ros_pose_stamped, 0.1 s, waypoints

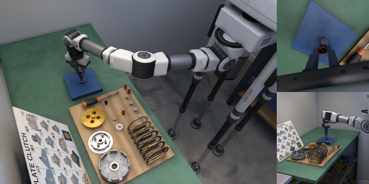R 767 -391 95, 0 1 -100, -67 74 0, 23. Base. Camera 932 410 933, -35 -52 -78, -87 49 7
pose: {position: {x: 0.7675, y: -0.3907, z: 0.0953}, orientation: {x: -0.360, y: 0.933, z: 0.002, w: 0.001}}
gripper: {position: 0.0230}
base: {forward: 0.0000, left: 0.0000, turn_left: 0.000}

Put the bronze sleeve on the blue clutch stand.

pose: {position: {x: 0.7675, y: -0.3906, z: 0.0813}, orientation: {x: -0.360, y: 0.933, z: -0.004, w: 0.000}}
gripper: {position: 0.0000}
base: {forward: -0.0001, left: -0.0003, turn_left: 0.000}
